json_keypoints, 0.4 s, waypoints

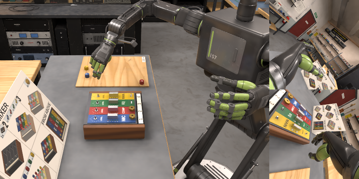R 453 -386 141, 23 -21 -95, 79 61 5, 37, tips 15 21 124, 24 73 125, 6 73 125, -10 40 66, -21 39 60. L 469 254 419, 63 -77 9, -76 -64 -13, 96, tips 15 12 123, 21 -106 124, 4 -106 125, -13 -107 122, -28 -104 102. Base. Camera 951 599 782, -48 -68 -55, -82 57 2
{"right": {"points": [424.9, -360.0, 255.0, 430.0, -403.3, 139.5, 475.0, -368.2, 142.5], "thumb": [14.8, 20.9, 124.5], "index": [23.8, 72.9, 125.4], "middle": [6.1, 73.2, 125.2], "ring": [-9.8, 39.9, 65.7], "little": [-21.5, 38.9, 59.6]}, "left": {"points": [393.3, 346.8, 408.4, 424.7, 217.3, 411.5, 512.9, 291.0, 427.0], "thumb": [15.0, 12.0, 123.1], "index": [21.1, -105.6, 124.2], "middle": [4.0, -106.2, 125.3], "ring": [-12.6, -106.9, 121.5], "little": [-28.1, -104.4, 102.2]}, "base": [0.0, 0.0, 0.000]}

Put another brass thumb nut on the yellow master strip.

{"right": {"points": [374.7, -477.8, 245.8, 402.6, -541.0, 143.6, 430.5, -491.7, 136.7], "thumb": [14.6, 20.5, 124.5], "index": [23.8, 73.0, 125.4], "middle": [6.1, 73.2, 125.1], "ring": [-9.9, 40.0, 65.8], "little": [-20.9, 38.7, 59.3]}, "left": {"points": [393.6, 346.8, 408.2, 425.1, 217.3, 411.5, 513.3, 291.1, 426.9]}, "base": [0.1, 0.0, 0.000]}
